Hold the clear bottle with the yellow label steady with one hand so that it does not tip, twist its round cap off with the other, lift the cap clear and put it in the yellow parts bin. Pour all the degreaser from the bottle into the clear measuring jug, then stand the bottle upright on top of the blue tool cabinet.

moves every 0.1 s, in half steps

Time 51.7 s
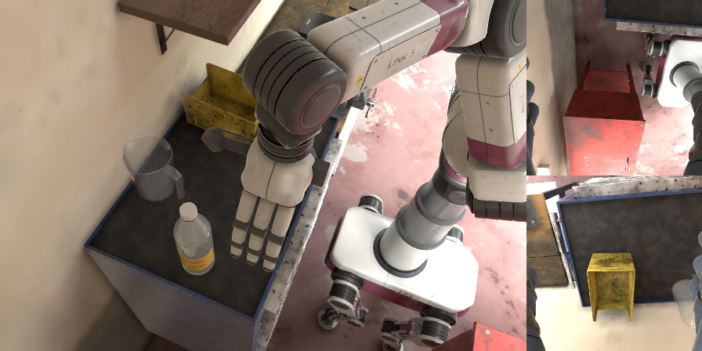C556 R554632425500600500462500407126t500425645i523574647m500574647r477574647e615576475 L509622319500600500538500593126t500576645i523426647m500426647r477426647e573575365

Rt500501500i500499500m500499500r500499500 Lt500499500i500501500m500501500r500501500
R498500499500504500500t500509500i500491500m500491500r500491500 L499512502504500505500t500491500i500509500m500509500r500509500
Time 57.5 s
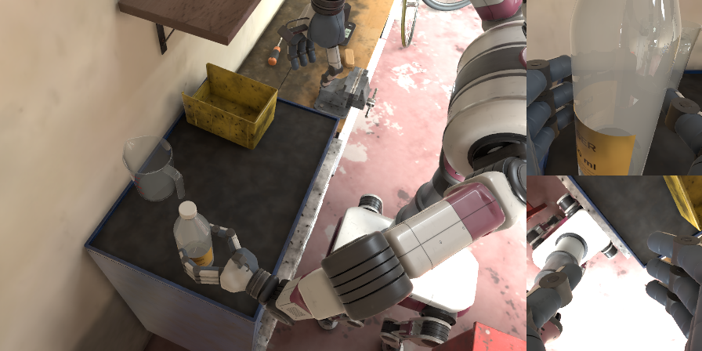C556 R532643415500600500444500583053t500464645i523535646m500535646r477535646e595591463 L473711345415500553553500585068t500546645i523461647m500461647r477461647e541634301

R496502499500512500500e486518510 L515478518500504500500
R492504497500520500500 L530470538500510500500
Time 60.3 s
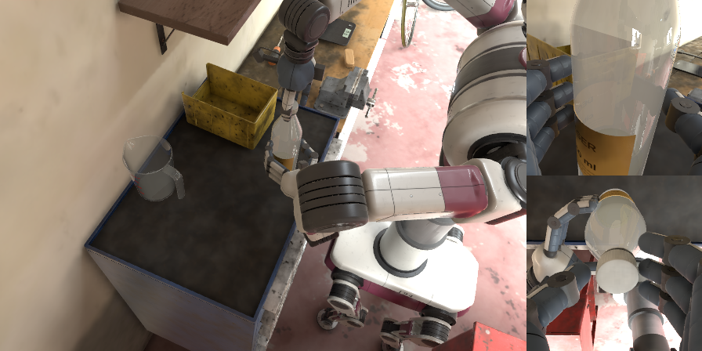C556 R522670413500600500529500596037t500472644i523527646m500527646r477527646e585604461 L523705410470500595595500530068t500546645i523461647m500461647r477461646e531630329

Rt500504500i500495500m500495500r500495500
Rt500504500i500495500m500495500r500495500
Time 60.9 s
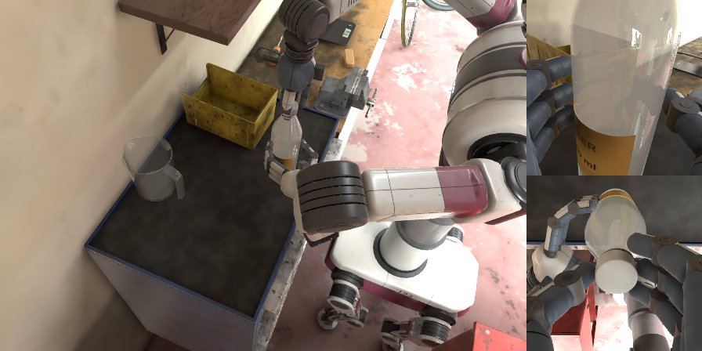C556 R522670413500600500529500596032t500476645i523519646m500526647r477519646e585604461 L523705410470500595595500530068t500546645i523461647m500461647r477461646e531630329

Rt500498500i500495500r500495500
Ri500495500r500495500
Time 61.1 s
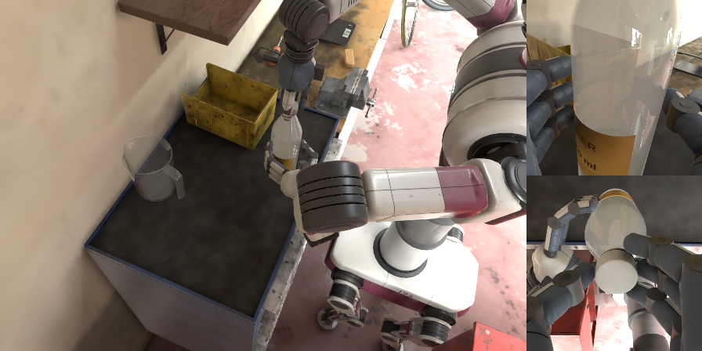C556 R523670413500600500529500596033t500475645i523516646m500526647r477516646e585604461 L523705410470500595595500530068t500546645i523461647m500461647r477461646e531630329

Ri500495500r500495500
Ri500495500r500495500
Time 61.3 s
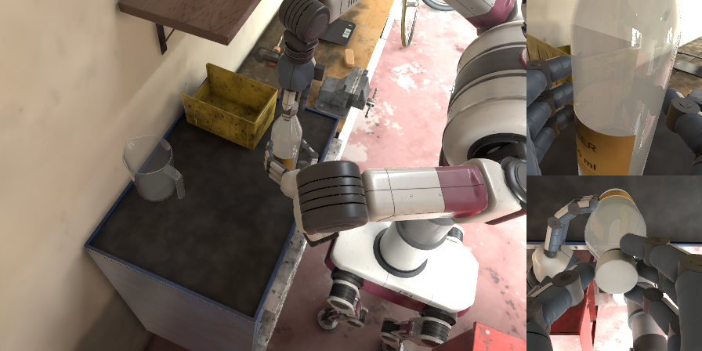C556 R523670413500600500529500596034t500474645i523513647m500526647r477513647e585604461 L523705410470500595595500530068t500546645i523461647m500461647r477461646e531630329

Ri500495500r500495500
Ri500495500r500495500
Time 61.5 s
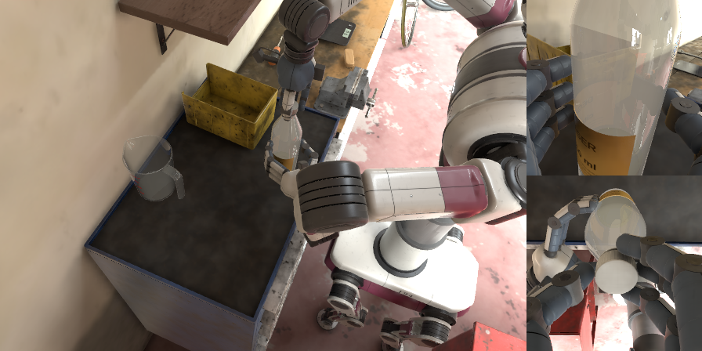C556 R523670413500600500529500596034t500474645i523510647m500526647r477510647e585604461 L523705410470500595595500530068t500546645i523461647m500461647r477461646e531630329

Ri500495500r500495500
Ri500495500r500495500
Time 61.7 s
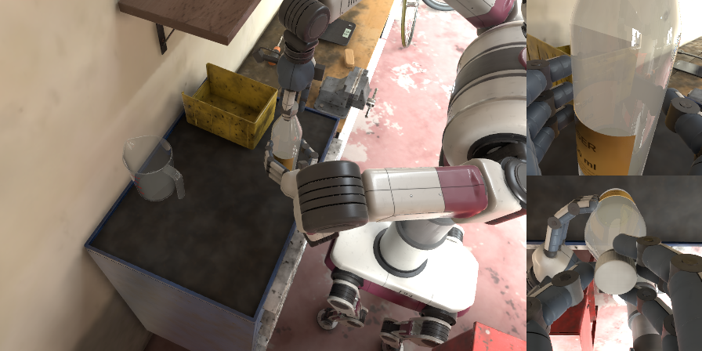C556 R523670413500600500529500596034t500474645i523508647m500526647r477508647e585604461 L523705410470500595595500530068t500546645i523461647m500461647r477461646e531630329

Rt500508498i500496499m500496499r500497499
Rt500521492i500491495m500488497r500491495
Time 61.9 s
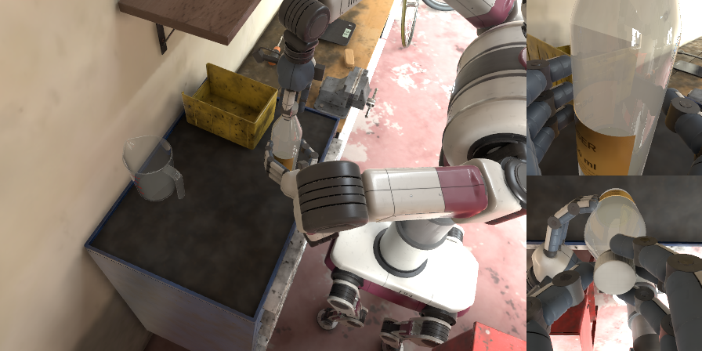C556 R523670413500600500529500596030t500476645i523506646m500524646r477506647e585604461 L523705410470500595595500530068t500546645i523461647m500461647r477461646e531630329

Rt500525490i500489494m500486496r500489494
Ri500491495m500486496
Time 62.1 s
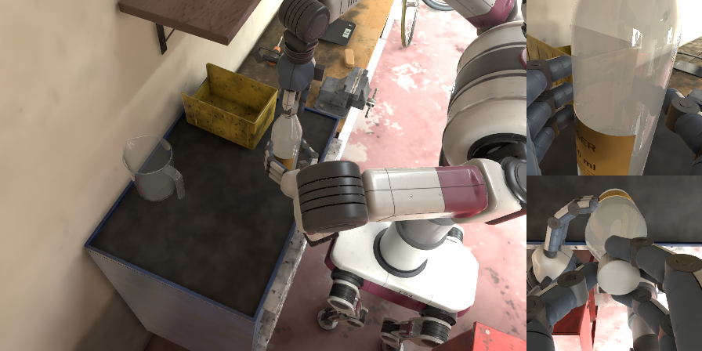C556 R523670413500600500529500596027t500480644i523502644m500525646r477503644e585604461 L523705410470500595595500530068t500546645i523461647m500461647r477461646e531630329

Ri500494497m500483495r500493497
Ri500496499m500480494r500497499
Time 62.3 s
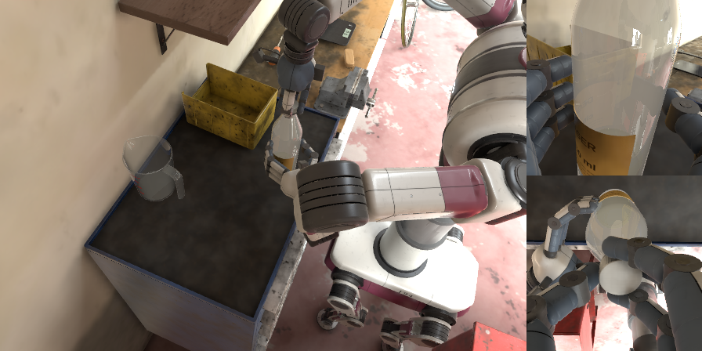C556 R522670413500600500529500596027t500481643i523500643m500526647r477500643e585604461 L523705410470500595595500530068t500546645i523461647m500461647r477461646e531630329

Rr500498500
Lt500491500i500505500m500505500r500504500
Lt500501500i500501500m500501500r500500501
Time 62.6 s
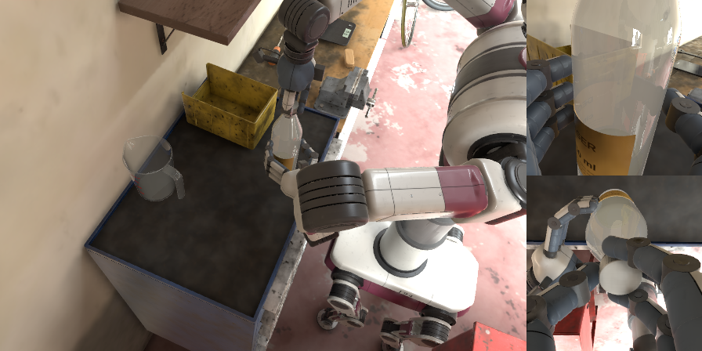C556 R522670413500600500529500596027t500481643i523500644m500526647r477500644e585604461 L523705410470500595595500530069t500547645i523461647m500461647r477461647e531630329

Lt500502500i500498500m500498500r500498500
Lt500502500i500497500m500497500r500497500
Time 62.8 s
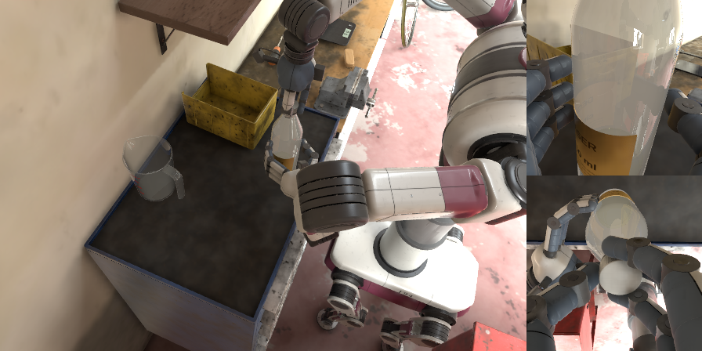C556 R523670413500600500529500596027t500482643i523500644m500526647r477500644e585604461 L523705410470500595595500530072t500549645i523459647m500459647r477459647e531630329

Rt500519492m500479493 Lt500502500i500496500m500496500r500496500
Lt500505500i500491500m500491500r500491500
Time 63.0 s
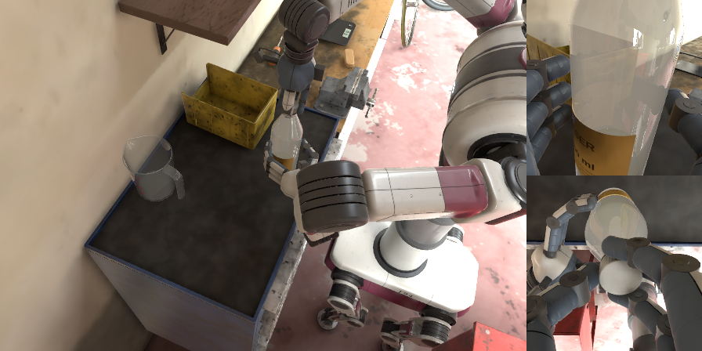C556 R523670413500600500529500596027t500482643i523500644m500526647r477500644e585604461 L523705410470500595595500530075t500550645i523458647m500458647r477457647e531630329

Lt500505500r500493500
Lt500503500i500495500m500495500
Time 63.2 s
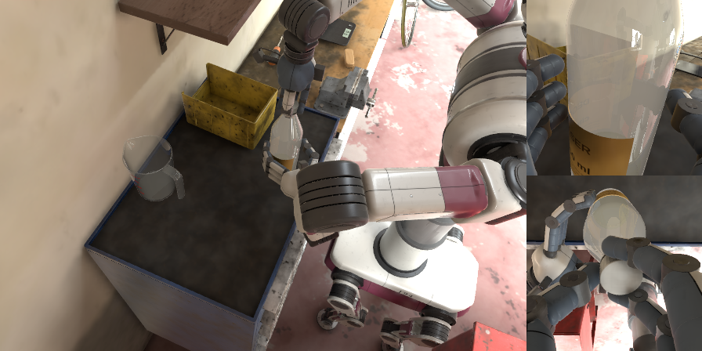C556 R523670413500600500529500596027t500482643i523500644m500526647r477500644e585604461 L523705410470500595595500530084t500553645i523451647m500451647r477452647e531630329

Lt500499500
hold
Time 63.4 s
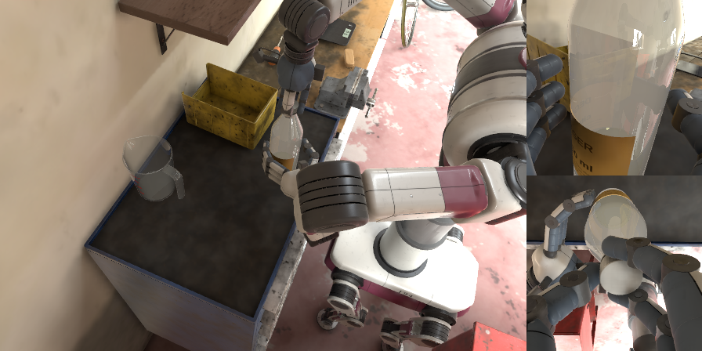C556 R523670413500600500529500596027t500482643i523500644m500526647r477500644e585604461 L523705410470500595595500530085t500553645i523451647m500451647r477451647e531630329

L499502502
Ri500498499m500477492 L498506506
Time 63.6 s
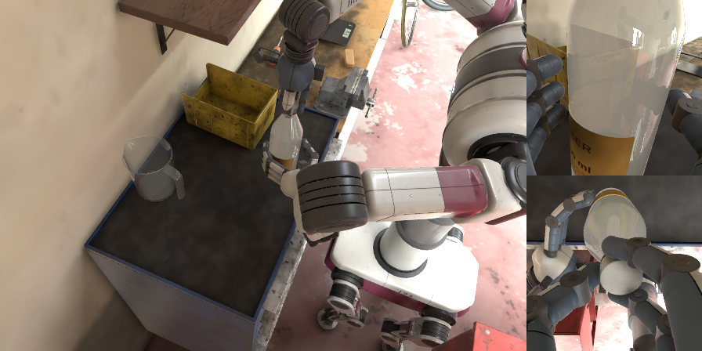C556 R523670413500600500529500596027t500482643i523500644m500527647r477500644e585604461 L523705410470500595595500530084t500552645i523451647m500451647r477451647e531630329

L498508510t500490500i500507500m500508500r500508500
L498508510t500487500i500511500m500511500r500511500
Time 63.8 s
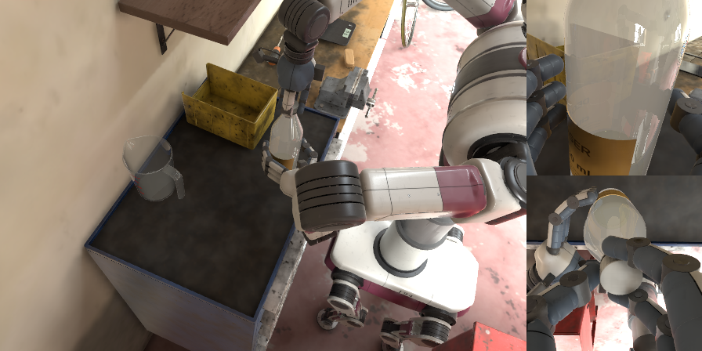C556 R522670413500600500529500596026t500482643i523500644m500526647r477500644e585604461 L522706411470500595595500530077t500548645i523454647m500454647r477454647e530631330

L498506506t500493500i500505500m500505500r500505500
L499504502t500497500i500498500m500499500r500499500
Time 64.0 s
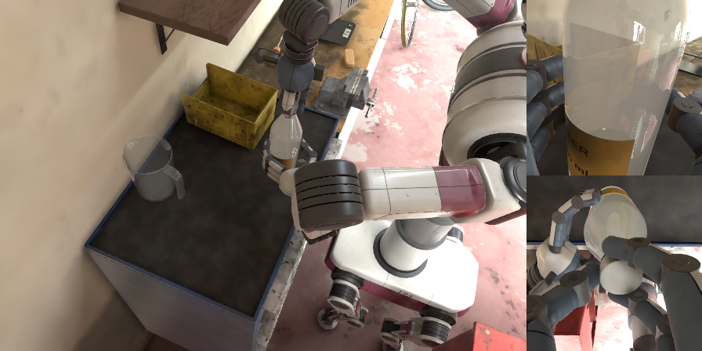C556 R522670413500600500529500596027t500482643i523500644m500526647r477500644e585604461 L522706412470500595595500530074t500547645i523457647m500456647r477456647e530631331

Rr500499500 Lt500490500i500500499m500501500r500502500
Lt500483499i500504500m500506500r500506500
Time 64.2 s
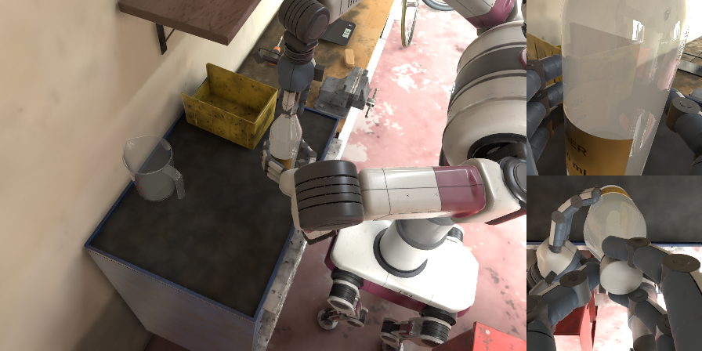C556 R522670413500600500529500596027t500482643i523500644m500526647r477501644e585604461 L522706412470500595595500530073t500546645i523455647m500455647r477454647e530632331

Li500506500r500508500
Lt500482497i500510499m500512499r500513499
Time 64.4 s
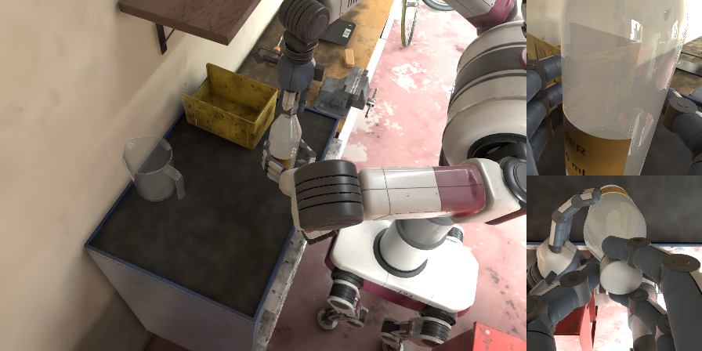C556 R522670413500600500529500596027t500482643i523500644m500526647r477501645e585604461 L522706412470500595595500530071t500544645i523456647m500456647r477455647e530632331

Li500510499m500512499
Ri500499500r500498499 Lt500482497i500510499m500512499r500513499
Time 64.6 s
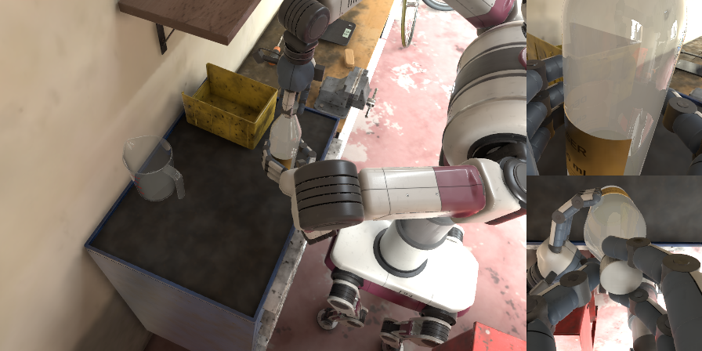C556 R522670413500600500529500596027t500482643i523500644m500526647r477501645e585604461 L522706412470500595595500530069t500543645i523457647m500457647r477456647e530632331

hold
hold
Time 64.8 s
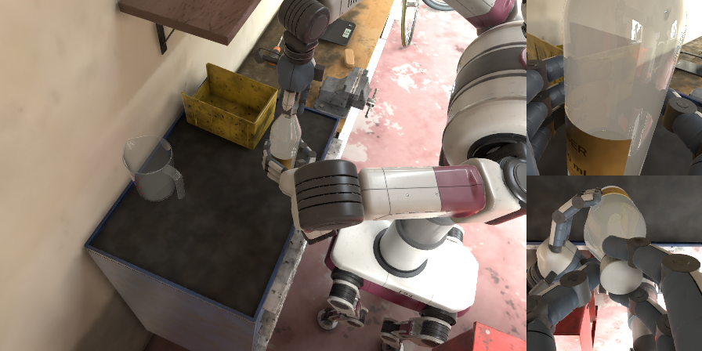C556 R522670413500600500529500596027t500482643i523500644m500527647r477501645e585604461 L522706412470500595595500530068t500543645i523458647m500458647r477457647e530632331

R501498498500488500500
R501498498500474500500
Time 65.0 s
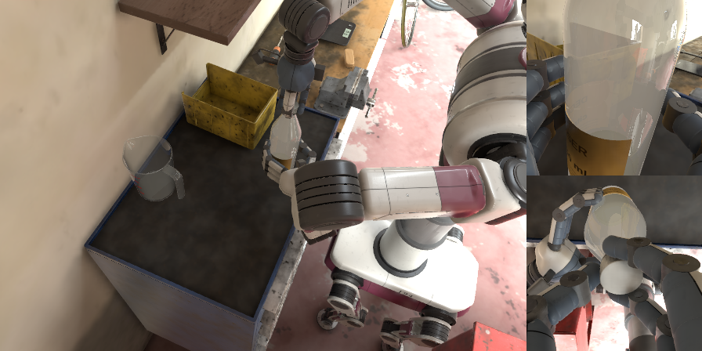C556 R523670413500600500524500597026t500482643i523501645m500527647r477500644e585604461 L522706412470500595595500530068t500543645i523458646m500458647r477457647e530632331

R501496498500458500500
R503496500500442500500t500521490i500496498m500474490r500498499
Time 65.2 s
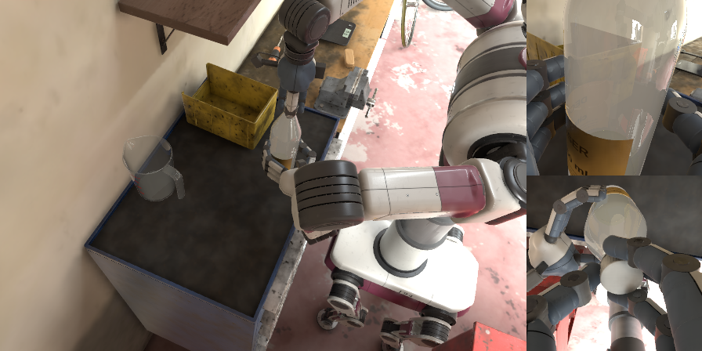C556 R523670413500600500507500600026t500483643i523501645m500527647r477499644e585605462 L522706412469500595595500531068t500543645i523459646m500458647r477457647e530632331

R503498500500422500500t500524488i500494497m500472489r500497499e494514515
R503498502500404500500t500526486i500492497m500470488r500497499
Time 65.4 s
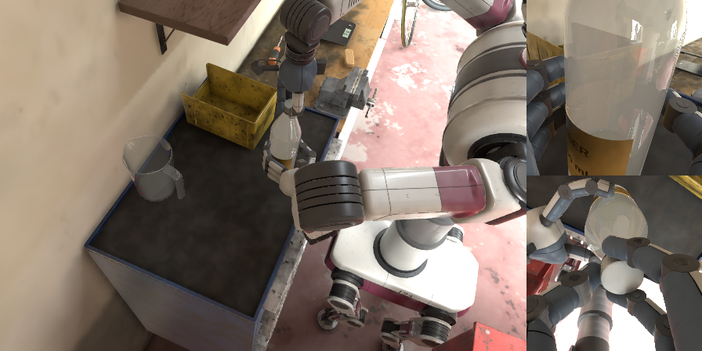C556 R523670413500600500478500597026t500483643i523499644m500527647r477499644e584606463 L522706412468500595595500532068t500543645i523459646m500458646r477457647e530632331

R503496502500394500500i500494497e491520520
R503496502498392499500t500526486i500496498m500469487r500496498
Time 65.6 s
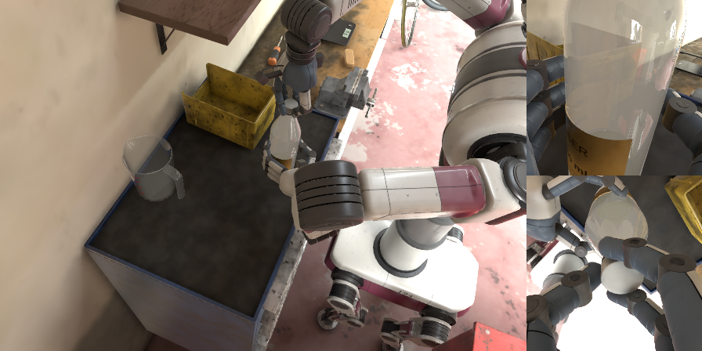C556 R523670413500600501451500587026t500483643i523498643m500527647r477499644e583608465 L522706412469500595595500531068t500543645i523459646m500458647r477457647e530632331

R503496502498394499500i500498499r500495498
R503498502500394500500e492516514
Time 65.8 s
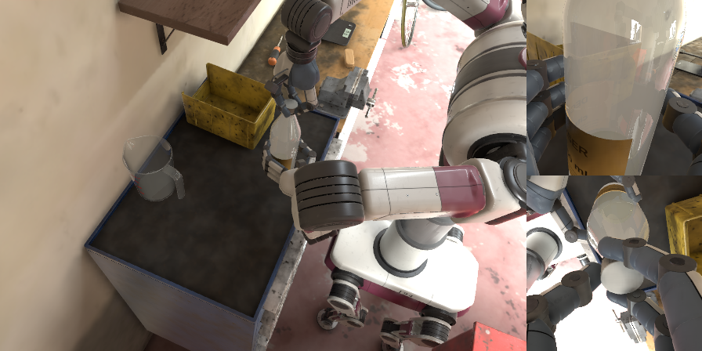C556 R524670413500600500416500554026t500483643i523497643m500527646r477499644e583609466 L522706412469500595595500531068t500543645i523459646m500458647r477457647e530632331

R503496502500394500500
R500498503498394499500
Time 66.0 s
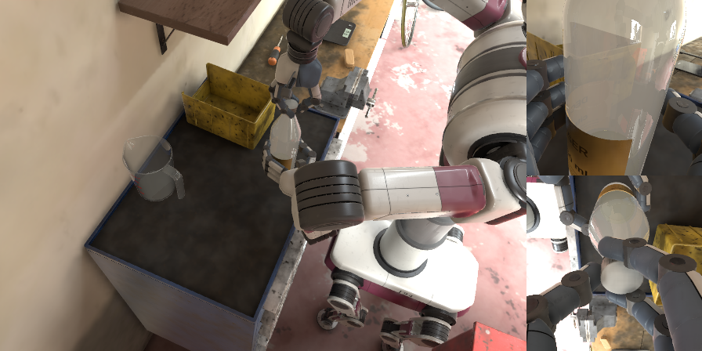C556 R524670414500600501404499528026t500483643i523497643m500527646r477498644e582611468 L522706412469500595595499531068t500543645i523459646m500458647r477457647e530632331

R499496504498396499500e493518510
R499496504500396500500i500499500m500468487r500497499
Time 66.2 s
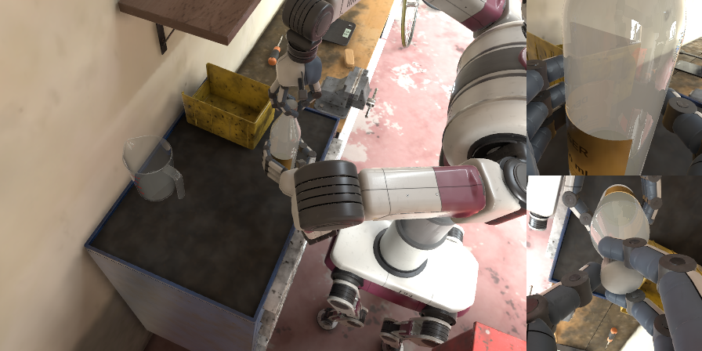C556 R524670414499600500402499481026t500483643i523497643m500527646r477498644e581613469 L522706412469500595595499531068t500543645i523459646m500458647r477458647e530632331

R498498503501394498500e494520505
R499496502501394498500
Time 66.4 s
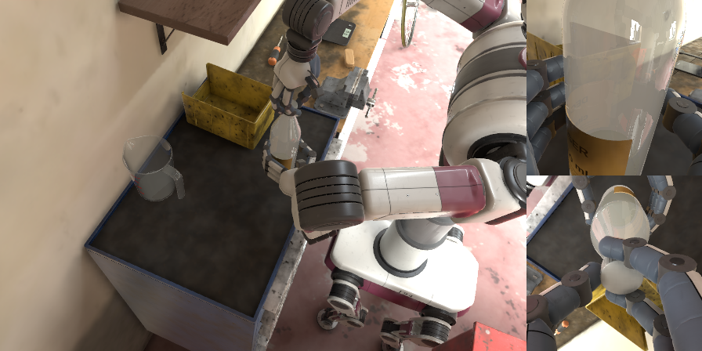C556 R524670414499600500416500445026t500483643i523498644m500527646r477498644e581615470 L522706412469500595595499531068t500543645i523459646m500458647r477458647e530632330

R499498502500394497500e492520504
R498498503501394498500
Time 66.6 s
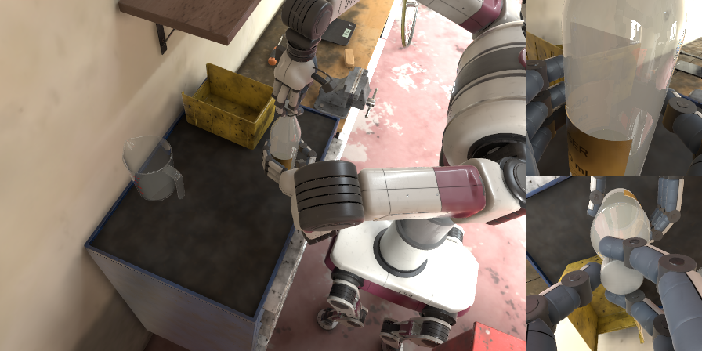C556 R523670415500600499443499418026t500483643i523498644m500527646r477497644e580617471 L522706412469500595595499531068t500543645i523459646m500458647r477458647e530632331

R498498503501394498500e493518500
R497496500501394498500t500526486r500499500
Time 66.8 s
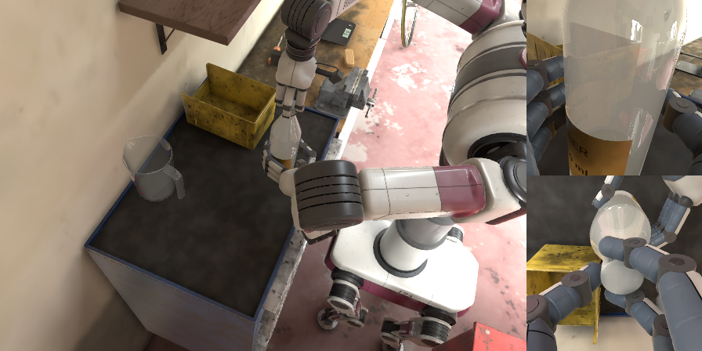C556 R523669415500600500478499402026t500484643i523498644m500527646r477497644e579618471 L522706412469500595595499531068t500543645i523459646m500458647r477458647e530632331

R497496500501396498500e493516495
R497496498500396500500
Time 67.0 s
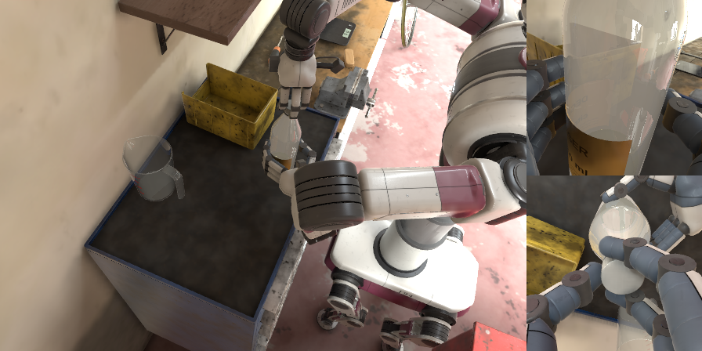C556 R523669415500600499516499401026t500484643i523498644m500528646r477498645e578620471 L522706412469500595595500531068t500543645i523459646m500458647r477457647e530632331

R497496498500394500500
R498496499502394501500e495510494
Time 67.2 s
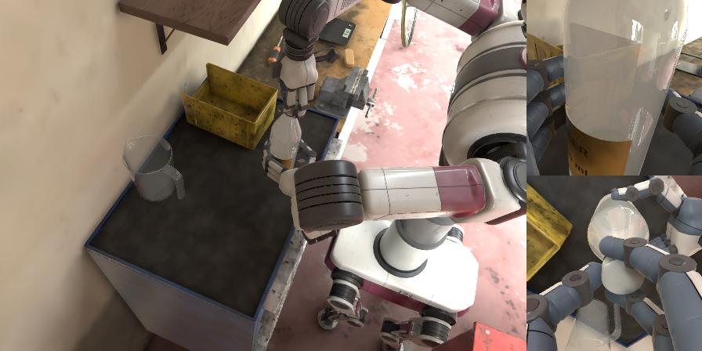C556 R522669415500600499552499414026t500484643i523498644m500528646r477498645e578621471 L522706412469500595595500531068t500543645i523459646m500458647r477457647e530632331

R498496499502394501500m500467486r500498499
R497494498500394500500e494508491 L500502500
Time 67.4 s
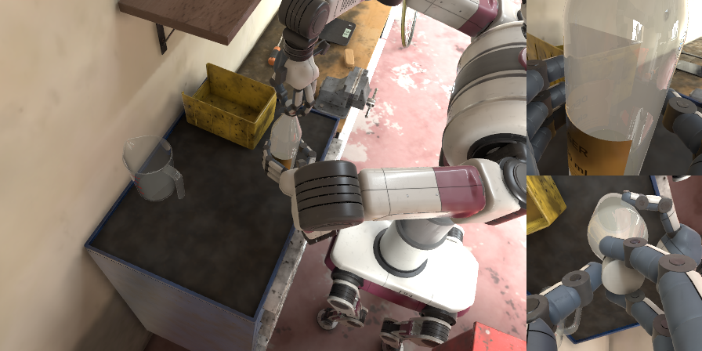C556 R522669414500600499580500440026t500484643i523498644m500528646r477498645e578623471 L522706412470500595595500530068t500543645i523459646m500458647r477457647e530632331

R498494496501394498500
R501494496502394501500e495510494
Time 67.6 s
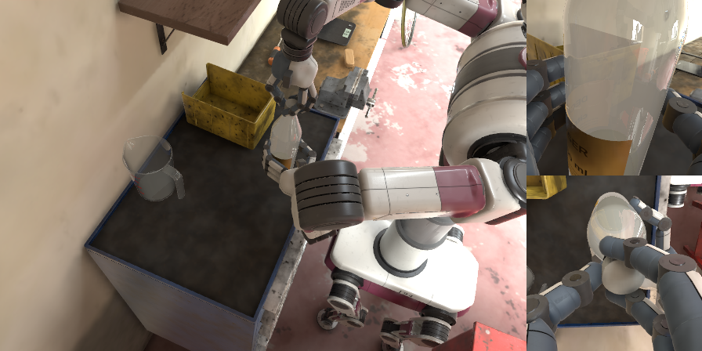C556 R522669414500600500597500475026t500484643i523498644m500528646r477498645e577623470 L522706412470500595595500530068t500543645i523459646m500458647r477457647e530632331

R501494496502394501500
R501494498500396500500
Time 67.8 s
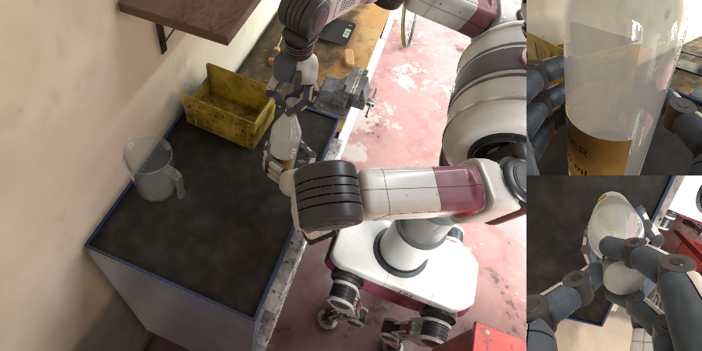C556 R522668414500600500599500513026t500485642i523498644m500528646r477497644e577624469 L522707412470500595595500530068t500543645i523459646m500458647r477457647e530632331

R502498497500396500500e497508498
R502498497500402500500t500524487i500499500m500465485r500500499
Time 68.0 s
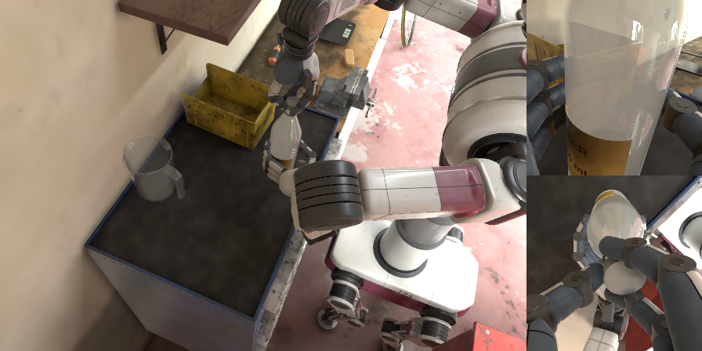C556 R522668413500600500588500548026t500485642i523498644m500529646r477497644e577625469 L522707412470500595595500530068t500543645i523459646m500458647r477457647e530632331

R501500498500436500500
hold
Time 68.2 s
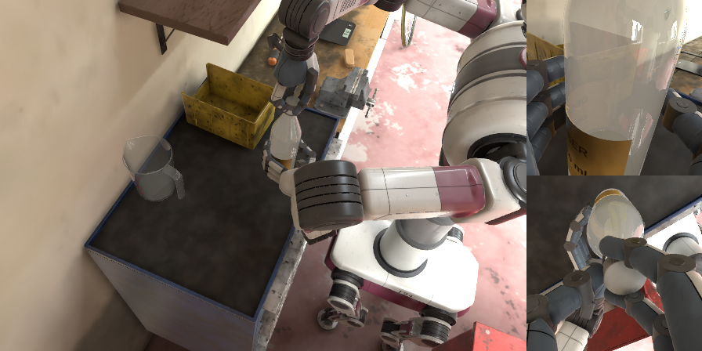C556 R522668413500600500578500563026t500485642i523498644m500529646r477497643e577625469 L522707412470500595595500530068t500543645i523459646m500458647r477457647e530632331

R500500500500496500500t500522489i500500501m500466485r500503502
Rt500516493i500504502m500470489r500506504
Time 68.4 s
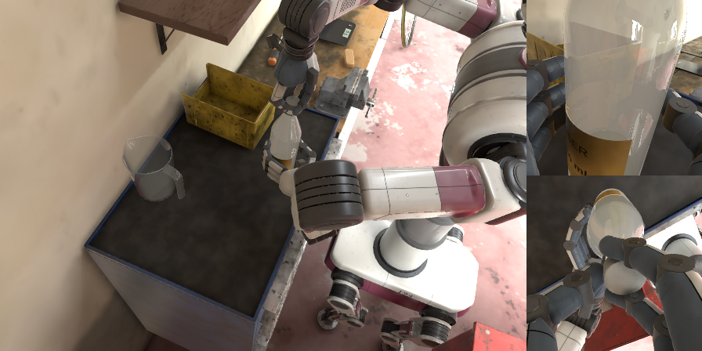C556 R522668413500600500577500564026t500485642i523498645m500529646r477498644e577625469 L522707412470500595595500530068t500543645i523459646m500458647r477457647e530632331

Rt500515493r500506503
R500492500m500470489
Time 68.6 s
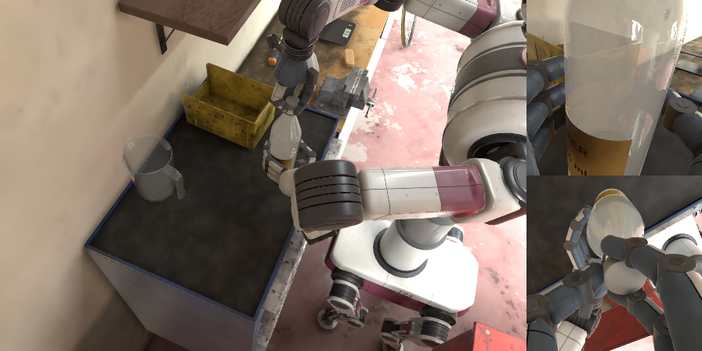C556 R522668413500600500577500564026t500485642i523499645m500529646r477500646e577625469 L522707412470500595595500530068t500543645i523459646m500458647r477457647e530632331

R500476500m500471489r500501500
R494466508503508502500
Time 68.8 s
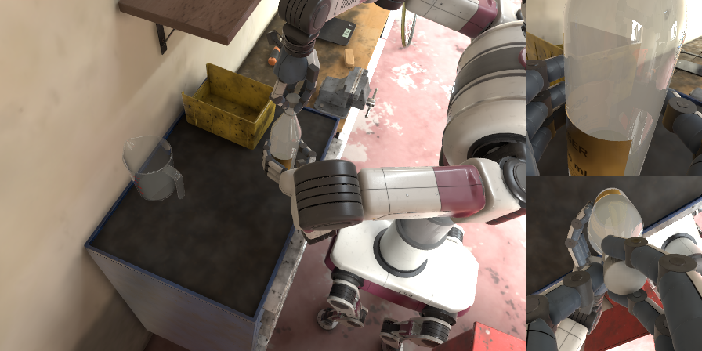C556 R522665413500600500577500564026t500485642i523500645m500529646r477500645e577624468 L522707412470500595595500530068t500543645i523459646m500458647r477457647e530632331

R484468523508522506500e506486495
R477478536510532510500
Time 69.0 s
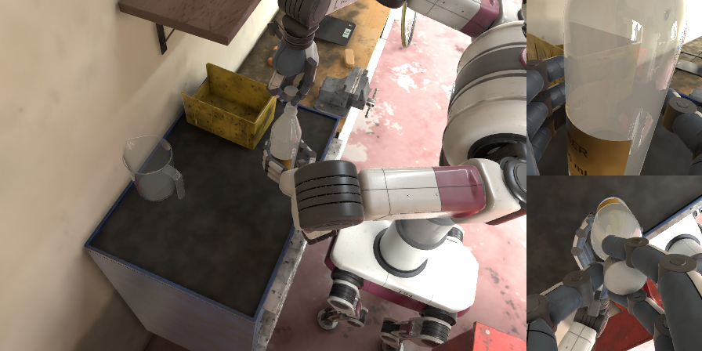C556 R520661416497600504583500556026t500485642i523500646m500529646r477500645e577622468 L522707412470500595595500530068t500543645i523459646m500458647r477457647e530632331

R474492540511536512500
R471500541512536514500t500515494i500501500r500502501
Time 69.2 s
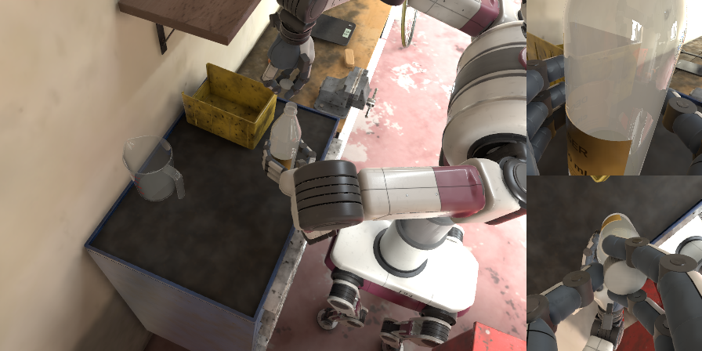C556 R517661421493599508590502544026t500485642i523500646m500529646r477500645e578621468 L522707412470500595595500530068t500543645i523459646m500458647r477457647e530632331

R474504538512534514500
R474510538511534515500
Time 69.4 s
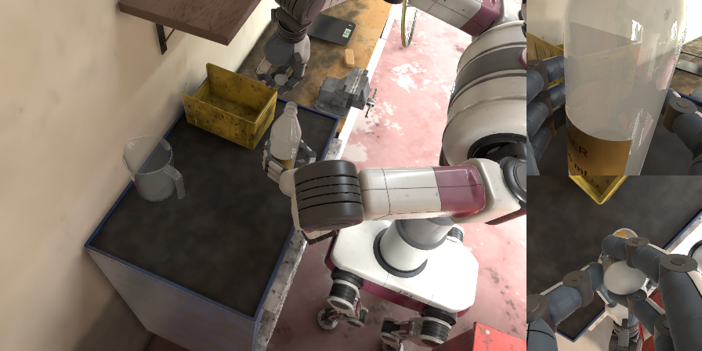C556 R514662425490599514594505533026t500485643i523500645m500529646r477500645e578620468 L522707412470500595595500530068t500543645i523459646m500458647r477457647e530632331

R473514542511534515500
R471526545510534517500e496512512
